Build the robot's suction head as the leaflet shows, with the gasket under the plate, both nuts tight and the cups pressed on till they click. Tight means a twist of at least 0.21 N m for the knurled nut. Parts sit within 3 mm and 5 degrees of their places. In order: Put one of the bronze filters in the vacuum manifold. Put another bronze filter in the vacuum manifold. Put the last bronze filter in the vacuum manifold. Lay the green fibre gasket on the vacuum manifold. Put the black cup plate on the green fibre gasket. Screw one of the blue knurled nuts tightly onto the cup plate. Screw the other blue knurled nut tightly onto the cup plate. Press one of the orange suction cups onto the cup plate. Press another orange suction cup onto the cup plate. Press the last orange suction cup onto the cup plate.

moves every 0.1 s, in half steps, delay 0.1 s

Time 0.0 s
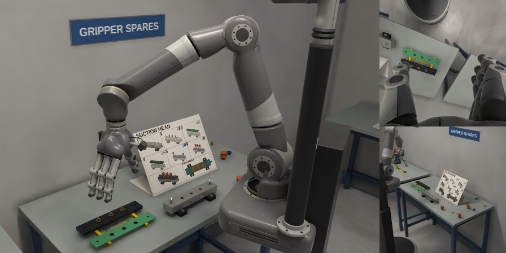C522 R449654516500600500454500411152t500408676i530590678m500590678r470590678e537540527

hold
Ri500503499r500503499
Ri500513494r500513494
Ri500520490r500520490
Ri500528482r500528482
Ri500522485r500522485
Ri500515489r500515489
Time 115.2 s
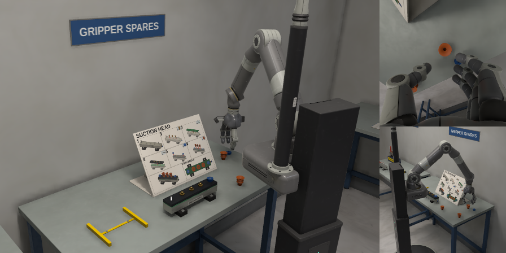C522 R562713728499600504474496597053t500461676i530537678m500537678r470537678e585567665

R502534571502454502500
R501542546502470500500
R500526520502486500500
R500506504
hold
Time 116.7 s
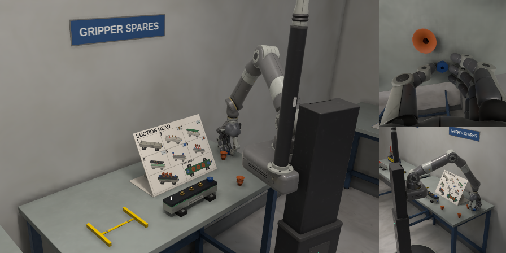C522 R563731742497600504446495584029t500473676i530525678m500524678r470524678e589586680

Rt500503500i500499500m500498500r500499500
Rt500513496i500493499m500492498r500493499
Rt500520492i500489497m500485495r500489497
Rt500524489i500487496m500483494r500487496
Rt500518492i500493497r500493497
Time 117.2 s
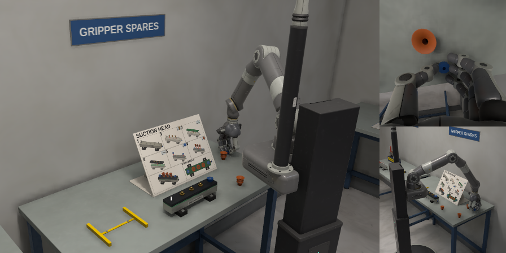C522 R563731742497600505446494584022t500481673i530516675m500526678r470516675e589586681

Rt500511496i500497500m500482495r500497500
Rt500504500i500502502m500483496r500502502
Rt500500501i500504502m500485496r500504502
Rt500499501i500505502m500486497r500505502
Rt500498501i500506502m500489497r500506502
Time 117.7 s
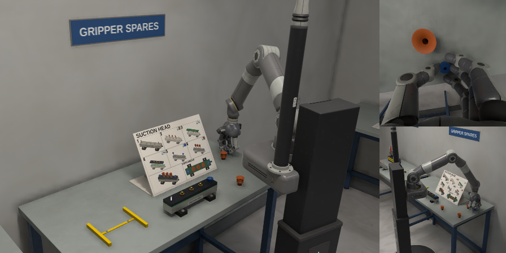C522 R563731742497600505446494584023t500481674i530513675m500527679r470513675e589586680

Rt500499501i500505502m500491498r500505502
Rt500499500i500504501r500504501
Ri500503501m500494499r500503501
Rm500495499
R498480496500498500500t500501500m500496499
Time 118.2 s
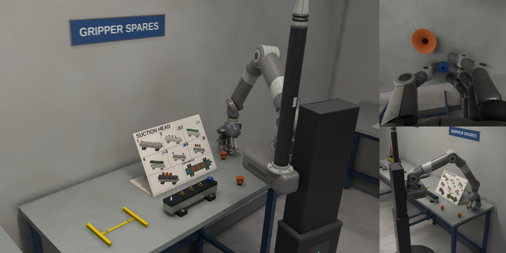C522 R563731742497600505446494584025t500476676i530520677m500524679r470519678e589586681

R497444492500494500500i500501500r500501500
R492418477500484500500
R485416450500468500500
R480426429498454500500
R475438417498446498500
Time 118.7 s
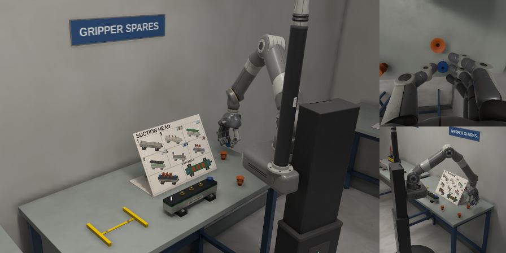C522 R560712732495600504428494569025t500475676i530521678m500523679r470520678e593570670

R474450411498442498500
R470458406498438500500
R469462402498436500500
R471466400498434500500
R469472398498434500500
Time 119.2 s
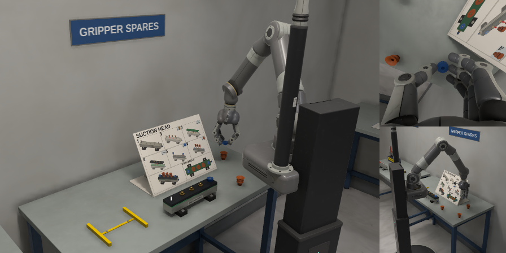C522 R552700706495600502402494517025t500475676i530521678m500523679r470521678e596556655

R467476398498434500500
R465478400498432500500
R463480401498432500500
R461484401498432500500
R457488401498432500500
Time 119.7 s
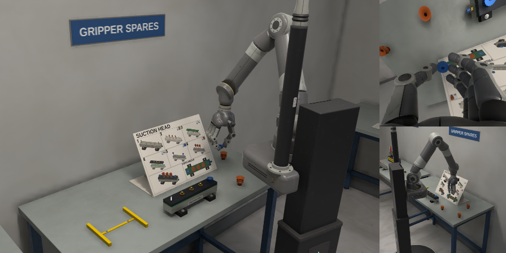C522 R542694678495600498412495454025t500475676i530521678m500523679r470521678e597548644

R454492402498434500500
R452494406498434500500
R450496408498432500500
R450498408498434500500
R448502408498434500500
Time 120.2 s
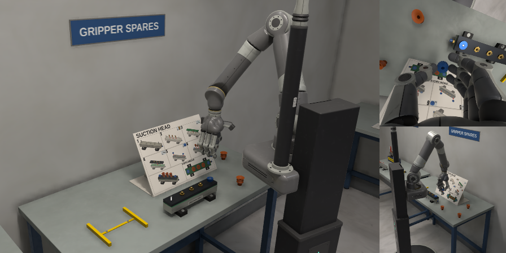C522 R530693654498600496452495412025t500475676i530521678m500523679r470521678e592546640

R444506409498434500500
R441510413498434500500
R439512415498434500500
R437514415498434502500
R435516412500434502500
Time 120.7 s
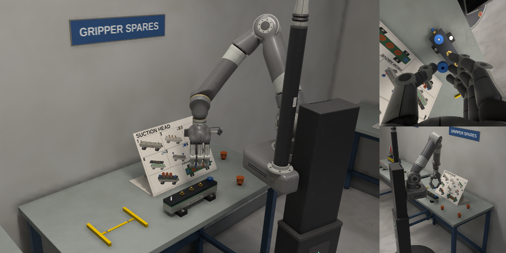C522 R514695629502600495515495401025t500475676i530521678m500523679r470521678e579551643

R435518414500434500500
R435520414500434500500
R437522417500434502500
R437524417500434502500
R444530423500442502500
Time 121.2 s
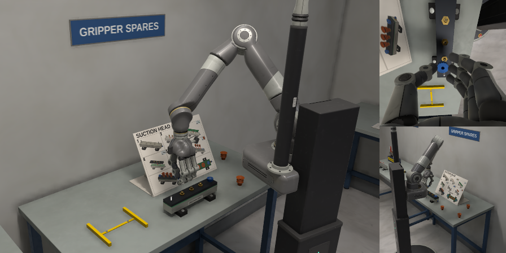C522 R496701605505600497572495431025t500475676i530521678m500523679r470521678e557562644

R456538441500456502500
R474534465498472502500
R491516487
hold
hold
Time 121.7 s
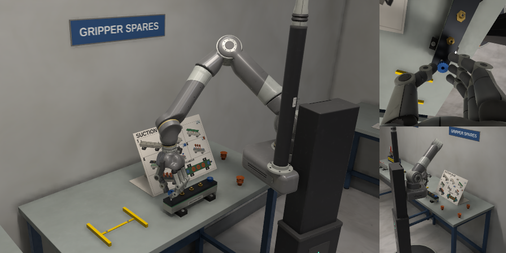C522 R488708594505600497589494454025t500475676i530521678m500523679r470521678e542573641

R500498500500500500500
hold
hold
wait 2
R500506502500500502500
R500514504
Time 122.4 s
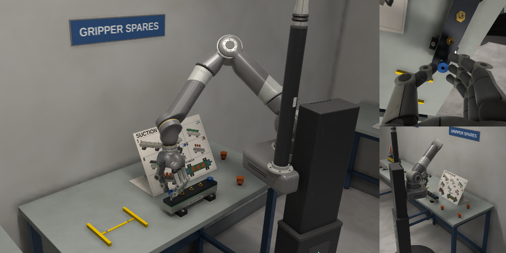C522 R488708594505600497589494455025t500475676i530521678m500523679r470521678e542573641

R500516502
R500514502
R502512500502500502500e494506501
R502510498504500504500
R502510498503500506500
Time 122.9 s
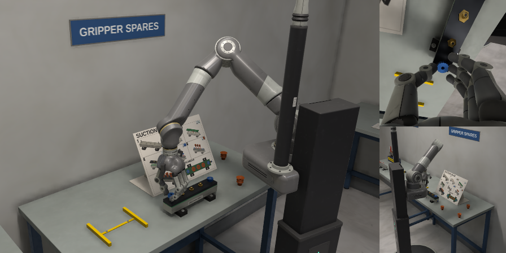C522 R488712594503600499589497454025t500475676i530521678m500523679r470521678e540574641

R502508498503500506500
hold
hold
hold
R500500502502542500500
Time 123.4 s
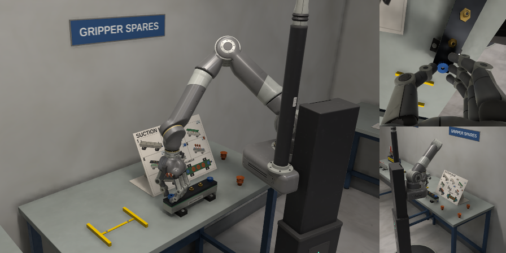C522 R488713594500600500589500455025t500475676i530521678m500523678r470521678e540573639

R500500502502584500500
R500500500500598500500
R500500500500600500500
R500500500500602500500t500503499
R500500500500604500500
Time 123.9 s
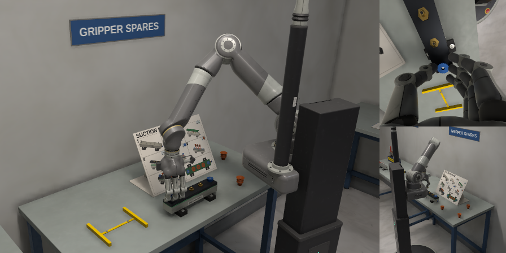C522 R488713594501600500529500404025t500475676i530521678m500523678r470521678e540570634

R500500500500602500500
R500500500500602500500e501490476
R500500502500602500500
R500500502500600500500t500503499
R498500502502600500500
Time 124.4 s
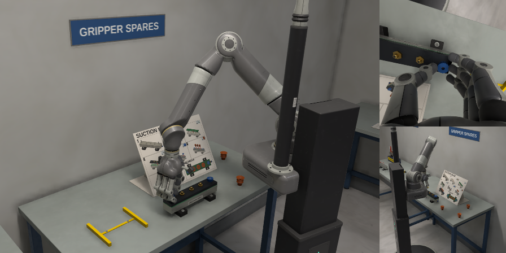C522 R488713594501600500436500424025t500475676i530521678m500524679r470521678e540567626

R500500502500602500500t500503499m500495499
R500500500500602500500i500499500r500499500
R500500500500602500500t500504499
R500500500500602500500
R500500502500602500500
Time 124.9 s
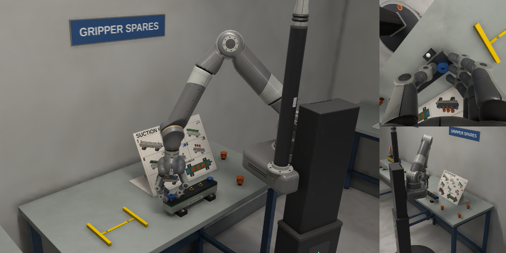C522 R488714594501600499402501521025t500475676i530520678m500523679r470520678e540563614

R500500502500602500500t500503499m500496499
R500500502502600500500i500501500m500497499r500501500
R500500502502600500500t500502499
R500500500500602500500e500494468
R500500500500602502500t500504499
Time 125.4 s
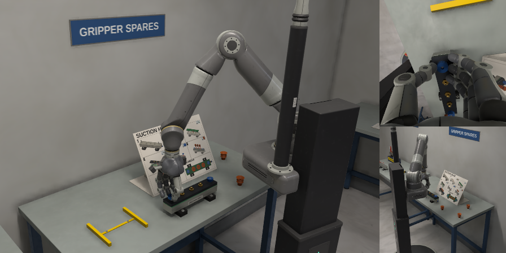C522 R488714594500600499455501589025t500474676i530521678m500523679r470520678e540561606

R500500502500600500500t500507498i500499500m500496499r500499500
R500498500500600500500t500509497i500497499m500495498r500497499
R500500502502602500500t500509497
R500500502502602500500
R500498502500602500500t500507498m500495499
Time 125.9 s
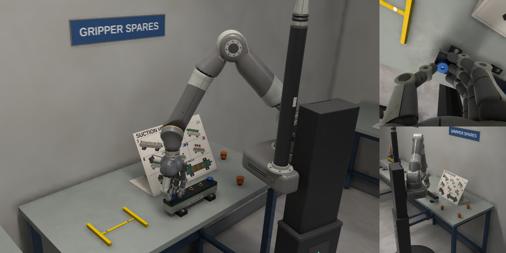C522 R488714594499600500558501581024t500475676i530518677m500523678r470518677e540560593

R500498502500600500500i500501500r500501500e502502464
R500498502502596500500t500506498
R502500502502562500500t500505498
R502500502500522500500t500504499
hold
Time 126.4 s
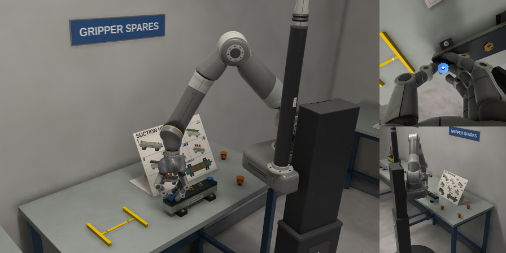C522 R488714594499600500596501527024t500476675i530519677m500524679r470519677e540561585

hold
Rm500495498
R500502500500500500500t500502499m500498499
R500506500t500499500i500501500m500501500
R502508500500490500500t500498500i500502500m500502500r500502500
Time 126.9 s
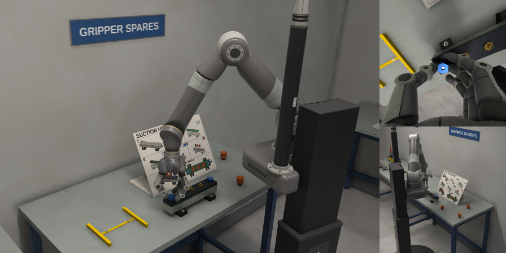C522 R488714594499600500596501526025t500476676i530519677m500524678r470519677e540561585

R502508500500452498500t500496500i500504500m500503500r500504500
R502502500500414500500t500496500i500505500m500505500r500505500
R500498500500396500500t500496500r500504500
R500498500500394500500i500504501r500504501
R500500498500394500500t500499500m500501500
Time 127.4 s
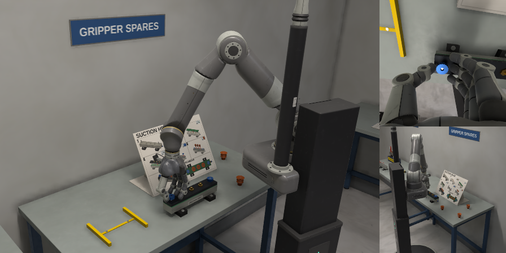C522 R488715594500600500559500580035t500471676i530524677m500529679r470524677e539561591

R500500500500394500500i500503501r500503501e499502550
R500500500498396500500m500499499
R500500502498396500500r500502500
R500500500500396500500
R500500498500396500500
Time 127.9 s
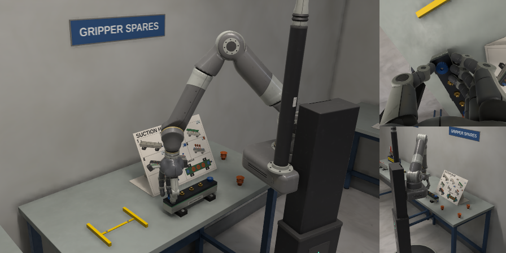C522 R488715594500600500453500588035t500470676i530527678m500528678r470527678e539562606

R502500500500396500500
R502500502500396500500
R502500500500394498500
R500500500500394498500
R500500500498396500500
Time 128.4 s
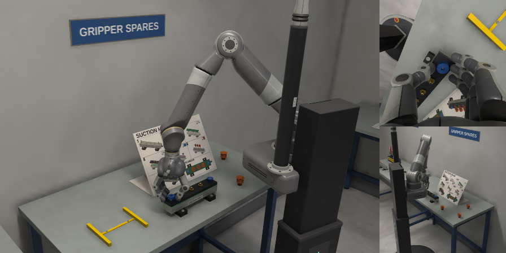C522 R488715594500600500401500515035t500470676i530527678m500528678r470528678e539563614

R500500500498396500500
R500500500500396500500
R500500500500396500500
R502500500500394500500
R502500502500394500500
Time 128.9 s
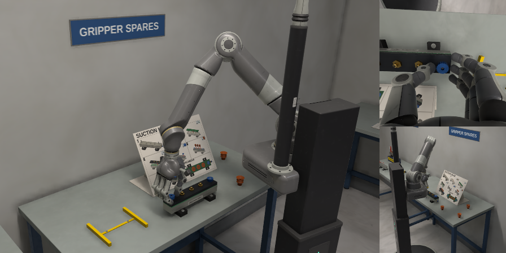C522 R488715594500600500435500424035t500470676i530527678m500528678r470528678e539567624

R500500502500396500500
R500500500500396500500
R500500498500396500500
R500500500500398500500e501518530
R502502500500400500500
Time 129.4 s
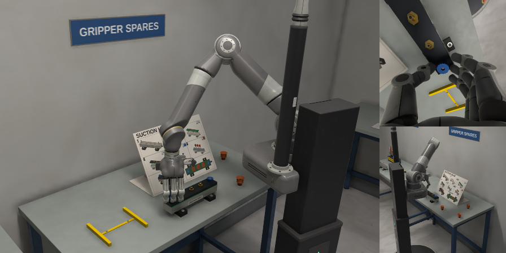C522 R488715594500600500540500408035t500470676i530527678m500528678r470528678e539572635

R500500500500400500500
R500500500500402500500
R500500500500404500500e503520530
R500500500500430500500
R500500502500470500500
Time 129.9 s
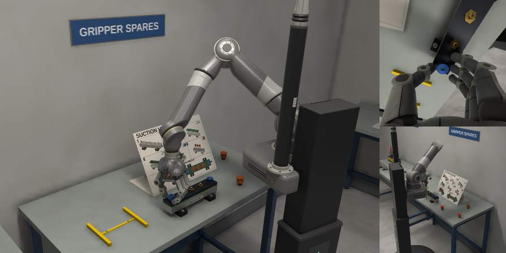C522 R488715594500600500595500467035t500470676i530527678m500528678r470528678e540575641

hold
hold
Rt500501500i500499500
Rt500505500i500495500m500496500r500495500
R502500498500502500500
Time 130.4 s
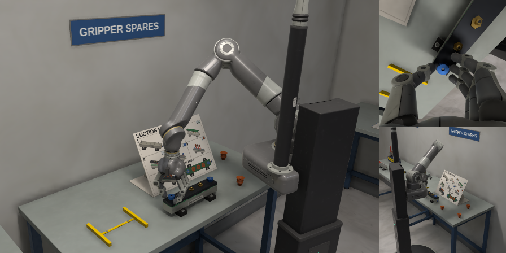C522 R488715595500600500597500474034t500470676i530527678m500528678r470528678e540576642

R500500498500504500500t500505500i500495500m500496500
R500500500500510500500t500505500i500496500m500496500r500495500
R500500500500544500500t500499500m500496500
R502500500500580500500t500504499m500498500r500498500e499492490
R500498500500594500500t500515495i500493498m500493498r500494498
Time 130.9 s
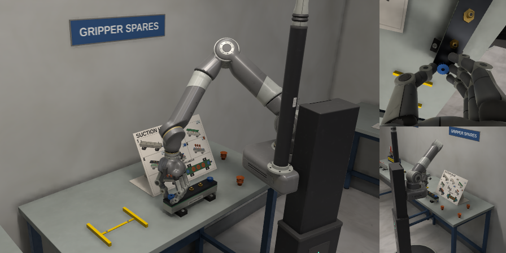C522 R488715594500600500582500443026t500474676i530520678m500524678r470520678e540575640

R500498502500596500500t500525489i500489496m500489496r500490496
R502500500500598500500t500522490r500491496
R502498498500600500500t500519493m500486496r500494498
R503498494500602500500t500513495i500499500m500486496r500500501e498486478
R501498494502602500500t500511496i500502501m500488497r500502501
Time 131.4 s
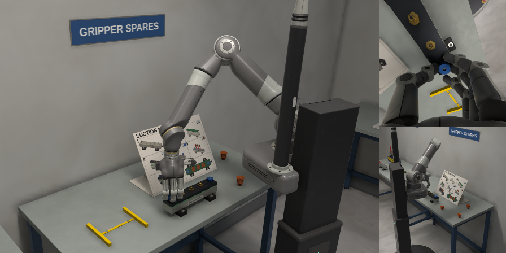C522 R488715595500600500510500401023t500480675i530510674m500526678r470511674e539572635

R501498494502600500500t500509497i500503502m500490498r500503502
R499498494500600500500t500507498i500504502m500491498r500504501
R498498496500602500500t500506498i500504501m500492498r500504501
R498498498500602500500t500505498i500504501m500494498r500504501
R496498498500602500500t500504499m500495499r500503501
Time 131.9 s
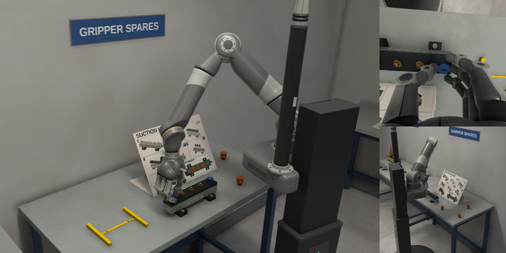C522 R488715594501600500417501444024t500478676i530515676m500525678r470516676e539567626

R496498500500600500500m500493499
R498498500500602502500t500507498m500493498r500500501e501488472
R498498502500602502500t500508497r500499500
R498500502500602500500t500507498m500494498
R498500502500602500500t500506498m500495498r500501500
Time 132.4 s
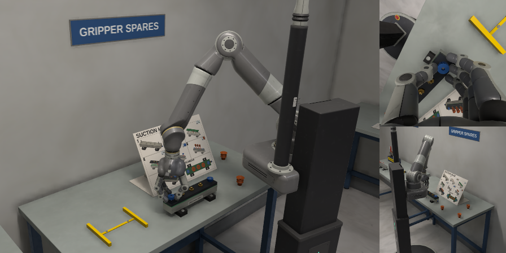C522 R488715594500600499404501529024t500477676i530516677m500524678r470517677e539565619

R498498502502602500500
R498498504502600500500t500505498
R498498504500602500500t500506498
R500498504500602500500t500508498r500499500
R500498504500602500500t500510497i500499500m500494499
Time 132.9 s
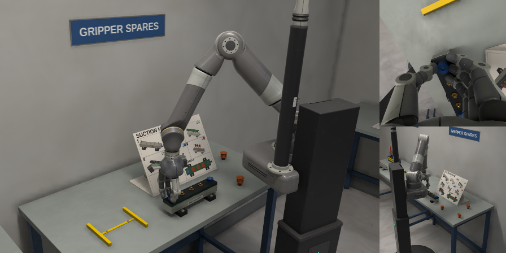C522 R488715594500600499472501596024t500476676i530516677m500524678r470518677e539562608

R500498502502602500500
R500500504502600500500e502496462
R500500504502602500500t500507497i500501500m500495498
R502498504500602500500t500505498r500501500
R502498504500602500500t500504499i500502501m500496499
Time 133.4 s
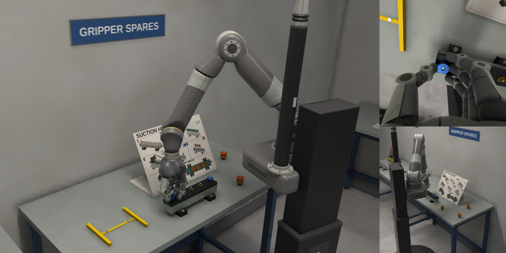C522 R488715594500600500571501570024t500476676i530516677m500524678r470517677e539561595

R502500504502602500500
R502500504502598500500t500507498i500500501m500495499
R502498502500566500500i500499500
R502498502500524500500t500506498
R502500502t500505498i500500499m500496498r500501500
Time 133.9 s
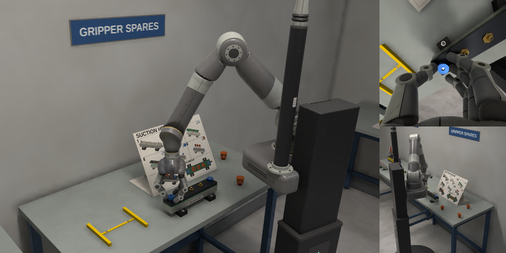C522 R488715594500600500600500508024t500476676i530517678m500524678r470518677e539561587

Rt500504499i500501500m500496499
Rt500503499m500497499
R502498500500500500500t500501500m500499500
Rt500499500m500501500
R502500500500472500500t500498500i500501500m500502500r500501500
R502500502500436500500t500497500i500503500m500503500r500503500
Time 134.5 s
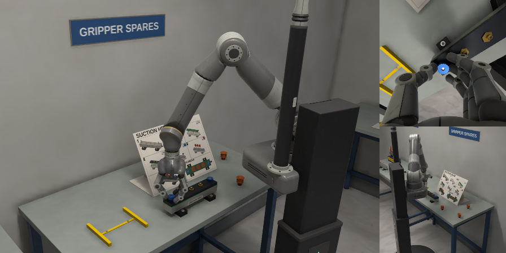C522 R488715594500600500600500508026t500475677i530518678m500525678r470519677e539561586

R500500502500414500500t500496500i500505500m500504500r500505500
R500500500500404500500t500494499i500509500m500504500r500507500
R500500498500400500500t500496499m500501499r500506500
R500500500500398500500t500498499
R500500500500398500500m500499500r500503501
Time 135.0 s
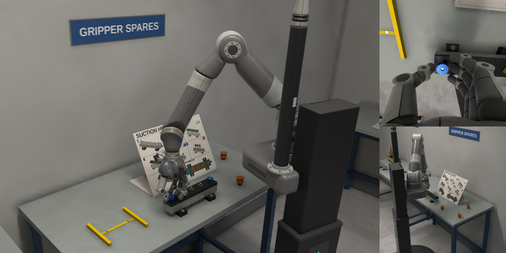C522 R488715594499600500555500583036t500469676i530526678m500529678r470526677e539561597

R502500500498400500500
R502498500498398500500i500501500
R500498500500398500500
R500500500500400500500
R500500500500400500500
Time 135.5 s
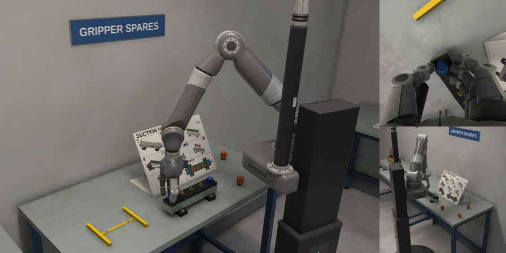C522 R488715594500600500470500595035t500469676i530528678m500528678r470528678e539561605

R500500502500398500500
R502500502500398500500
R500500500500400498500
R500500500500400498500
R500500500498398500500
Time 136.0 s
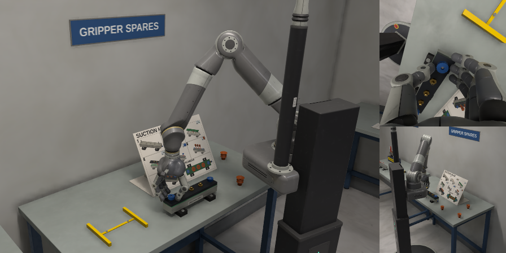C522 R488715594500600500402500518035t500469676i530528678m500528678r470528678e539564617

R502500500498398500500
R502500500500398500500
R500500500500398500500
R500502498500400500500e500518538
R500500500500400500500
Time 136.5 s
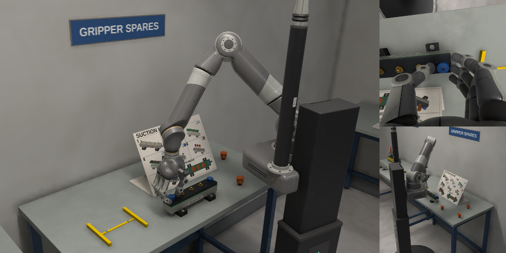C522 R488715594501600500425500434035t500469676i530528678m500528678r470528678e539567625

R502500502500398500500
R500500500500398500500
R500500498500398500500
R500500500500398500500
R500500500500400500500
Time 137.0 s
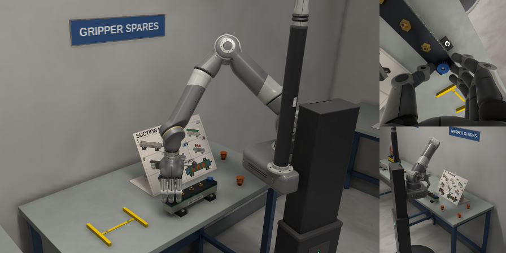C522 R488715594500600500524500403035t500469676i530528678m500528678r470528678e540572635

R502500500500402500500
R500500500500402500500
R500500500500404500500
R500500500500416500500
R502500500500454500500
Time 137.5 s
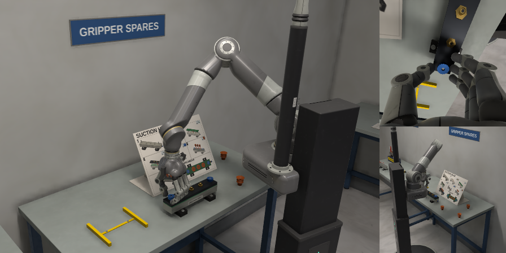C522 R488715594500600500592500462035t500469676i530528678m500528678r470528678e540576641

R500500500500486500500
hold
hold
R500500500500502500500t500505500i500496500m500495500r500494500
R500500500500504500500
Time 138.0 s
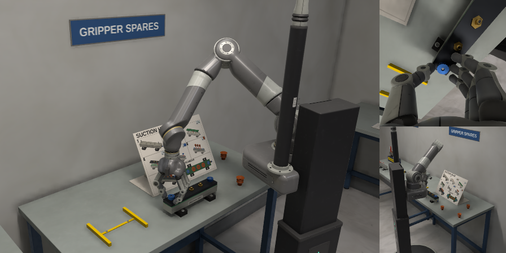C522 R488715594500600500597500474035t500469676i530528678m500528678r470528678e540576641

Ri500496500m500495500
R500498500500510500500t500505500i500496500m500499500r500495500
R500498500500544500500i500496500e500496496
R500500500500580500500t500505499i500499500m500496499r500497499
R502500500500594500500t500515494i500494498m500489497r500493497
